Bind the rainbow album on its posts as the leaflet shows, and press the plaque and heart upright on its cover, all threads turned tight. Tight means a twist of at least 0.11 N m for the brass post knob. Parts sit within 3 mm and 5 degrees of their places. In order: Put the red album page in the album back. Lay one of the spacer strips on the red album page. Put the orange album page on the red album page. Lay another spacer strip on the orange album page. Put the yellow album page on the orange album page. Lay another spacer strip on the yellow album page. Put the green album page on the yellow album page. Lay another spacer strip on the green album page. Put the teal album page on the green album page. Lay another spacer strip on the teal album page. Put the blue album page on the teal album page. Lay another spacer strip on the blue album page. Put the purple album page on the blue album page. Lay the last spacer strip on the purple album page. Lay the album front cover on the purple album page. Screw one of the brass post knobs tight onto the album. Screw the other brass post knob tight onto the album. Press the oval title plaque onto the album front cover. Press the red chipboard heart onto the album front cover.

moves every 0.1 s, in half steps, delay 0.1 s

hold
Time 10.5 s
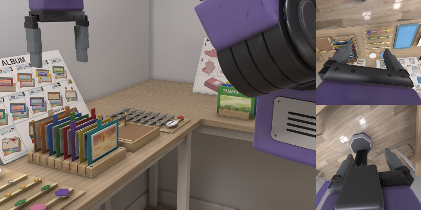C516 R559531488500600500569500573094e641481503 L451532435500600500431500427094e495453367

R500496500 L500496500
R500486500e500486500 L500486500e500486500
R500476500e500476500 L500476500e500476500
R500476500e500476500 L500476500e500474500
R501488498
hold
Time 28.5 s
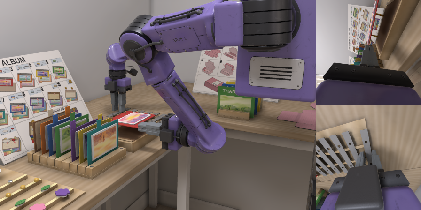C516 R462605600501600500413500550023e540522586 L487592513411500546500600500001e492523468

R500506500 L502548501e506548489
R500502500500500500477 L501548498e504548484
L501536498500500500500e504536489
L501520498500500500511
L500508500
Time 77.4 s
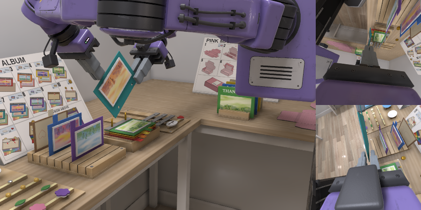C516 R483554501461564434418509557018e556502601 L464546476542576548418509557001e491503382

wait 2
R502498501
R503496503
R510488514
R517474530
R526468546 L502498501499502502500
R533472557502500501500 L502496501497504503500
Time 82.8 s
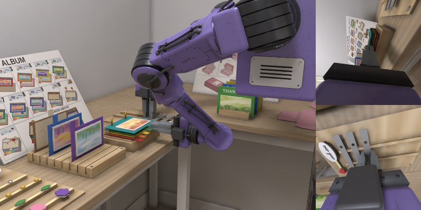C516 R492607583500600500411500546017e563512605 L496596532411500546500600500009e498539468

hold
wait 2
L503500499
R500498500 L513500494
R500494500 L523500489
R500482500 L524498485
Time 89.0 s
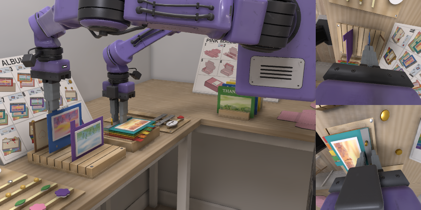C516 R469596538500600500411500546021e534510581 L430568487500600500411500546001e477503418

R499478502 L499364502e511442504
R499460502 L499380502500504500500e511452504
R501450503 L501408503500510500500e508466507
R510458512 L507446505500528500500e502486507
R521474529500500500503 L513476511499550497500
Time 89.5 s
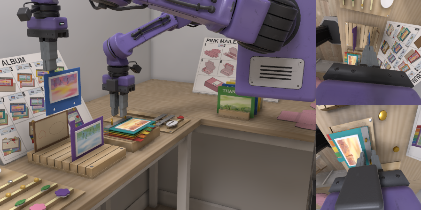C516 R469589538500600500411500546021e535507582 L430543487499600500413499549001e479491418

R539490552e540492548 L525494524499574497500
R553498572e556494563 L541500538500590500500
R566502588e568494569 L559500553501600503500
R574504595e580496572 L575498563502602505500
R575512597e584502567 L583498570503602516500
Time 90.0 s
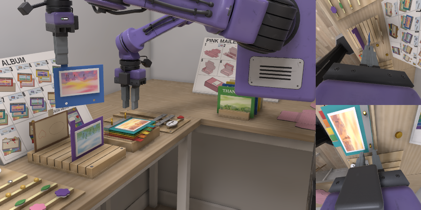C516 R479588552499600500411499546024e544504592 L438541494499600500456500590001e479493420

R575522599e588510562 L584498573505602527500
R573536599e583516552 L583500575507600541500
R570542594e584522545 L581498576505600551500
R561542578 L581496576502598560500
R548534560 L581494576496598564500e497516526
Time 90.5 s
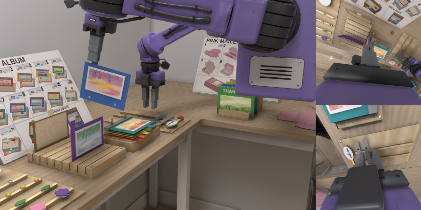C516 R495594573499600500411500546024e563506606 L456541511476596511533498594001e478497421

R529524536 L583498577488594568500e498514542
R514512520 L583504577480590572500e499510555
L581520576473584575500e503506573
L582538574468578578500e508508588
L581560570462572582500e516514604
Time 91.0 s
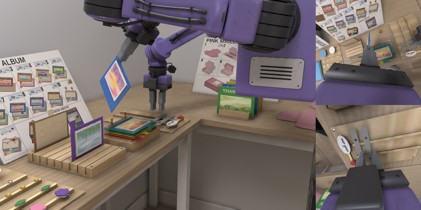C516 R500598580500600500411500546024e571509609 L474543527442576528577540550001e477499431

L580578561457566584500e526520616
L573592546454558585500e536522619
R500500500 L564600528454548585500e544532618
L552604508466532581500e547550606
Re499500502 L545606493482520572500e549580592
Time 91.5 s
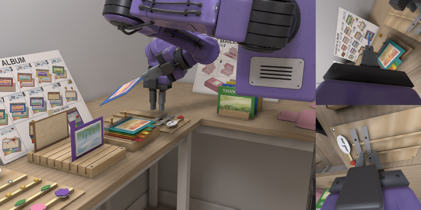C516 R500598580500600500411500546024e571508609 L490561538419542541544590497001e483503456

L536602488501508562500e548606568
L531598486513504552500e548626545
L525586490516502538500e541622521
L518574492514502526500e532608499
L510554495e522572493
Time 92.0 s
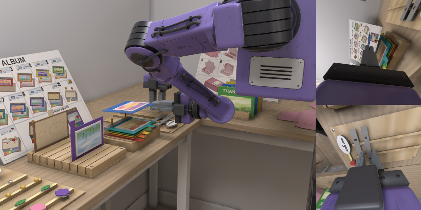C516 R500598580500600500411500546024e571509609 L497582536411505546504600498001e494526470

L504538495
L501520498
hold
hold
hold
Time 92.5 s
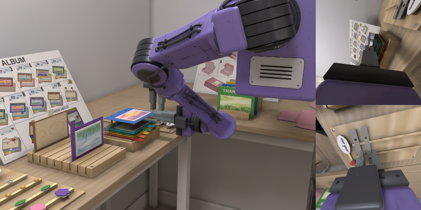C516 R500598580500600500411500546024e571508609 L498589536411500546500600500001e497536469

R501504498 L498500499
R501510498
R501522498 L498506499
R500532500 L498510499
R500540500 L501514498
R500538500 L501514498
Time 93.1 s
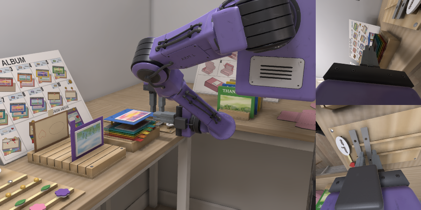C516 R500601580500600500411500546024e570510608 L498590536411500546500600500001e497535470

R500528500 L501518498e506514500
R500514500 L500522500e508520496
L500522500e506524494
R500500500500500500476 L500518500e505520493
hold
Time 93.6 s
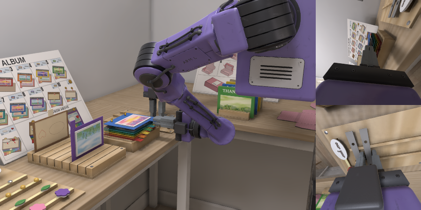C516 R500606580500600500411500546024e568512608 L498594536411500546500600500001e499539469

R500500500
hold
L500500500500500500511
hold
hold
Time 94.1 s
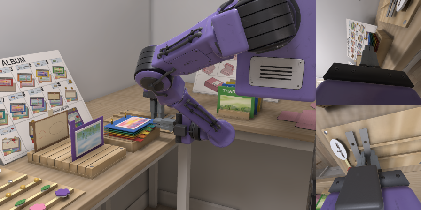C516 R500607580500600500411500546017e568512608 L498595536411500546500600500012e499540469

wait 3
L503500499
R500498500 L513500492
R500494500 L524500487
R501484498 L526500486
R501470498 L519496488
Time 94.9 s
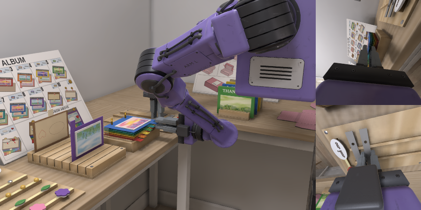C516 R500606580500600500411500546017e568512608 L500595535411500546500600500012e499541468

R500458500 L513488492499500497500
R500448500 L506476496498500495500
R500444500 L500462500491500484500
R500442500 L498454499487498472503e463442491
R499444497e514484503 L494446494485498460500e453424483
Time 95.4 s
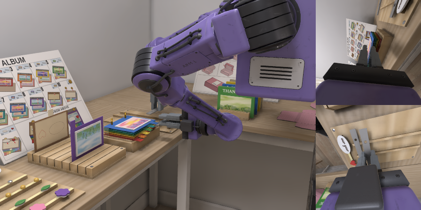C516 R500596580500600500411500546017e571507609 L502591533411507546506600497012e497541466

R497448497 L490444486489496449500e446418468
R491458488 L477442470505490438500e437420439
R484472479 L463440455525478426500e434432406
R474484465 L445438435540464419500e433444367
R465494451 L429440419548450415500e442456338
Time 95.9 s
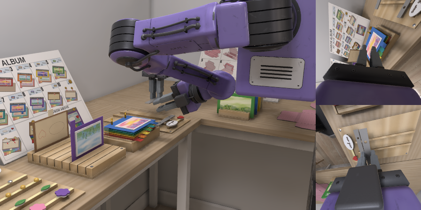C516 R498587578500600500411500546017e572504609 L498578528420544541549587501015e485524457

R456498439 L419444407550440414500e459464319
R449500430 L415450399548432415500e481474312
R444500425 L414462397542424419500e500480323
R443500422 L414476397535418421500e516482344
R441498421 L414492397527412425500e524482368
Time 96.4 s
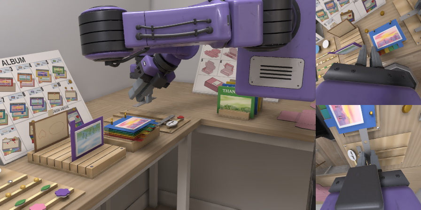C516 R488586564500600500411500546017e559503603 L481567507443577529575535556015e477516419

R441498421 L416500397522408427500e529484389
R442500424 L417504395514404431500e529484415
R444502425 L419504396509400435500e525486437
R451506431 L421504401500398441500e516484463
R457508442 L425502413494398445500e505482485
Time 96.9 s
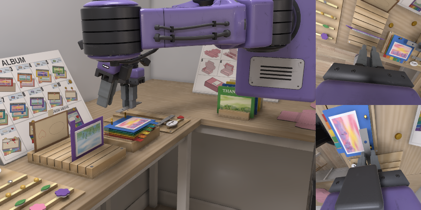C516 R475586547501600500411500546017e543504591 L463567485476596512525494597015e483513396

R467512456 L433502431492398457500e497482501
R476512468 L440500453494396468500
R483510481 L451500476495396483500
R493508489 L462500495496398492500
L471498504498404499500e493484519
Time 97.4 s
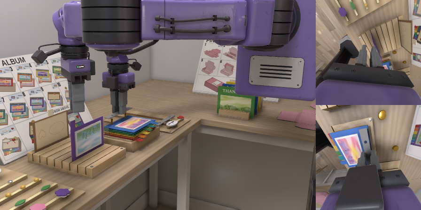C516 R469589538500600500411500546017e535506582 L449568473500600501447500585015e483509395

R500502500 L478498509499412502500e495488515
L487500506499436502500e497494509
L492498504500460500500
L497502501500482500500
hold
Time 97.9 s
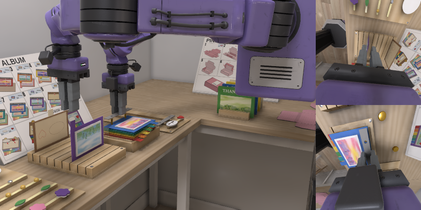C516 R469589538500600500411500546017e535506582 L445567474500600500412500547015e482506398

L500500500500498500500
hold
hold
R502500501 L500512500
R502502501 L500526500
R502506501 L502544501
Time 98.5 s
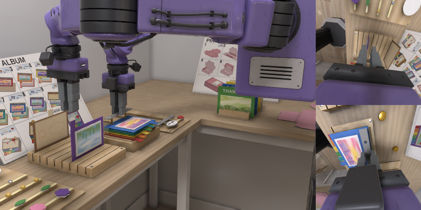C516 R469589538500600500411500546017e535506582 L445569474500600500411500546015e482506399

R499510502 L502554501
R499512502 L500548500
R500514500 L500534500
R500516500 L500518500
R500518500 L502506501500500500485
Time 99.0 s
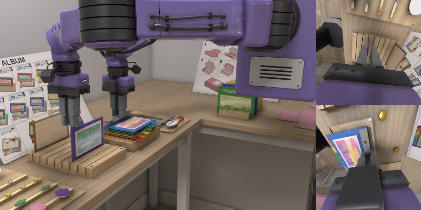C516 R469592538500600500411500546017e535507582 L445578474500600500411500546015e481509399

R500518500
R502516501500500500510
R502510501500500500504 L500500500
L500496500e499506497
L500476500e501500498
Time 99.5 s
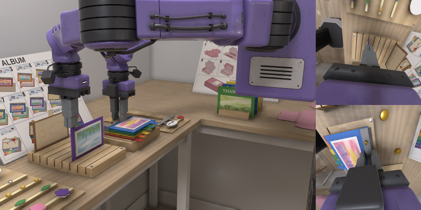C516 R469595538500600500411500546021e534509581 L445578474500600500411500546001e481509400

L500450500
R500502500 L500412500
L500382500
R500492500 L499364502e507442498
R500480500 L499362502e508442503
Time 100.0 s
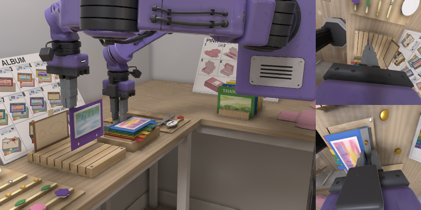C516 R469595538500600500411500546021e534509581 L445562474500600500411500546001e482504399

R500464500 L499382502500504500500e507452505
R503456503 L501408503500510500500e504464508
R513464511 L506446506500528500500
R525480524500500500503 L512474515500550500500
R546492544e540492548 L523494532498574499500
